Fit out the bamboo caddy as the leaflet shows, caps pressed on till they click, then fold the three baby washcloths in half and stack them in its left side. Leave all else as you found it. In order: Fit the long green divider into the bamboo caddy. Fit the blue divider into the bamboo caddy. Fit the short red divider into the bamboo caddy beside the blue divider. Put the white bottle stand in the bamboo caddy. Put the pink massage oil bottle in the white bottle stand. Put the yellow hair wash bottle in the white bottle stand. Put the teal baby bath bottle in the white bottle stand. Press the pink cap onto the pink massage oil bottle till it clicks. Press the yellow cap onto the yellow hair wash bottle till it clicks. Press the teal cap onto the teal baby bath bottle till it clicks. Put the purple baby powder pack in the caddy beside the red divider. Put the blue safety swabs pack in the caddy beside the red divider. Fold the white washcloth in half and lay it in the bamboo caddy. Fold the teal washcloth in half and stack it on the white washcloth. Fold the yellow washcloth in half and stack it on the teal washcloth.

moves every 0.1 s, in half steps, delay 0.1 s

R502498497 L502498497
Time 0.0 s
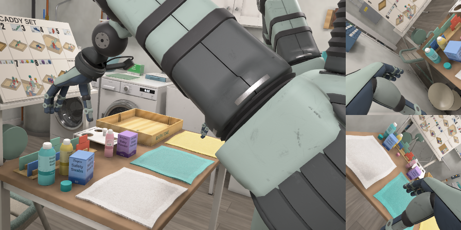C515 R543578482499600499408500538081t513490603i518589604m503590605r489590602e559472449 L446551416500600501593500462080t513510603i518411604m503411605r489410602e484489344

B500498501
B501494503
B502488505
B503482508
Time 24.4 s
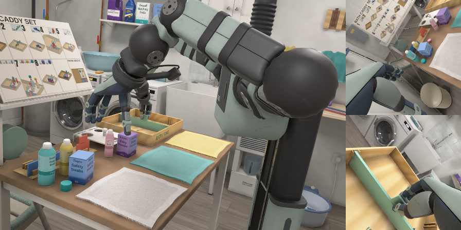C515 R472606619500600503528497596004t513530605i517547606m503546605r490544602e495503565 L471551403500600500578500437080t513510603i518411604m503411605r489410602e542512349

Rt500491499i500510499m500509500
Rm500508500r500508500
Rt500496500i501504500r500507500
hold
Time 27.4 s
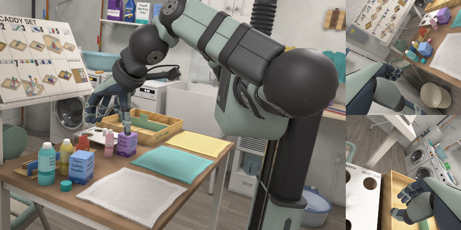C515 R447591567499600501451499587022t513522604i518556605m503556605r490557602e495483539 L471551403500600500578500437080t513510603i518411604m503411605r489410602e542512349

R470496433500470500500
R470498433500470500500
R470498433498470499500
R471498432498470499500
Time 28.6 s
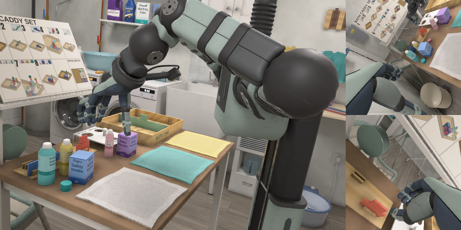C515 R425590519500600500413500550022t513522604i518556605m503556605r490557602e491488517 L471551403500600500578501437080t513510603i518411604m503411605r489410602e542512349

R467502422499488502500
R468500421500488500500
R468500421500486500500e489540468
R467500422499486502500e485546477
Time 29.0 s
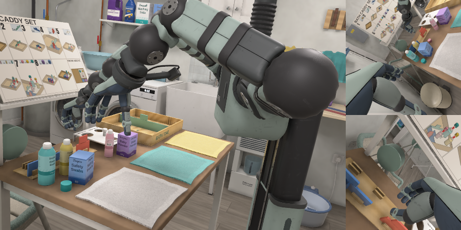C515 R418590501500600500409500541022t513522604i518556605m503556605r490557602e490494507 L471551403500600500578500437080t513510603i518411604m503411605r489410602e542512349

R466500424499486502500e484554479
R469502426500488500500e488560477
R478512443500490500500e489560475
R487524462
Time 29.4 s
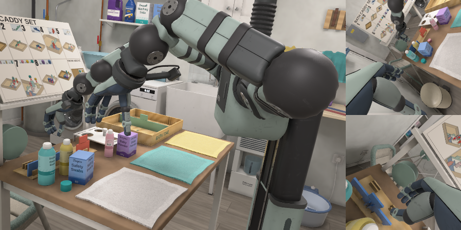C515 R410591484500600500405500531022t513522604i518556605m503556605r490557602e487505503 L471551403500600500578500437080t513510603i518411604m503411605r489410602e542512349

R495528481499496502500
R501526494
R503520502
R502514504
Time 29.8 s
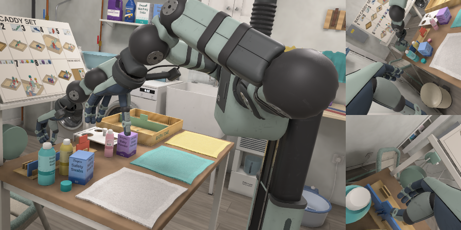C515 R408597478500600500404500528022t513522604i518556605m503556605r490557602e486513499 L471551403500600500578501437080t513510603i518411604m503411605r489410602e542512349

R503508502
hold
hold
hold
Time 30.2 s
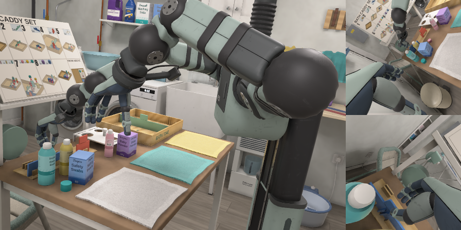C515 R408599478500600500404500528022t513522604i518556605m503556605r490557602e486514499 L471551403500600500578501437080t513510603i518411604m503411605r489410602e542512349

hold
hold
R503498506
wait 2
R502496504
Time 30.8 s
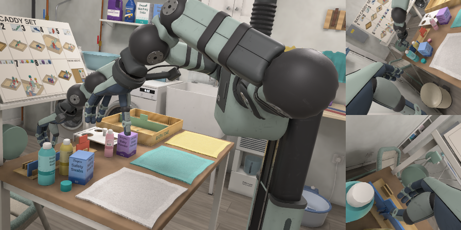C515 R408599478500600500404500528022t513522604i518556605m503556605r490557602e486514499 L471551403500600500578501437080t513510603i518411604m503411605r489410602e542512349

hold
hold
R503504502
R502510501
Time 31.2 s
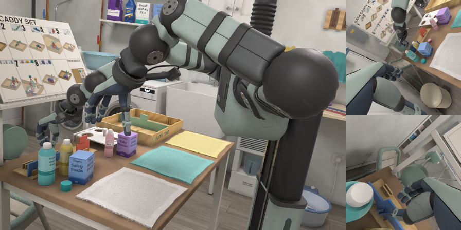C515 R408599479500600500404500528022t513522604i518556605m503556605r490557602e486514500 L471551403500600500578501437080t513510603i518411604m503411605r489410602e542512349

R502514501
R503518502
R503520502
R502518501
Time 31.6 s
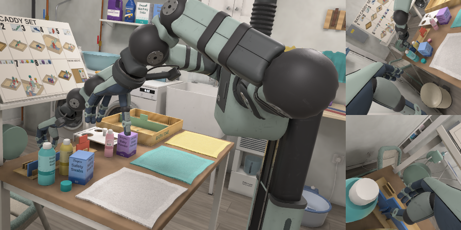C515 R408602478500600500404500528022t513522604i518556605m503556605r490557602e486516499 L471551403500600500578501437080t513510603i518411604m503411605r489410602e542512349

R502516501
R503512502
R503504502500500500500
hold
